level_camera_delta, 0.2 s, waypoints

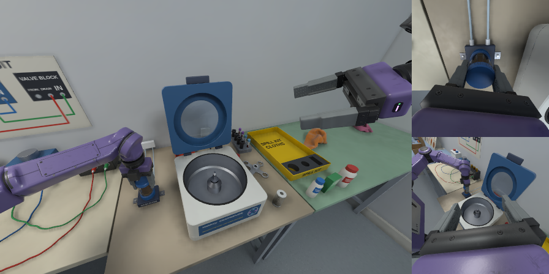R 205 110 274, -84 41 37, 27 -28 92, 94. L -243 464 337, 0 100 0, 99 0 10, 54. Base. Camera 554, 0 57 82, 100 0 0

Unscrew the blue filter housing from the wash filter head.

R500500500 L500500500500432500490 B500500500
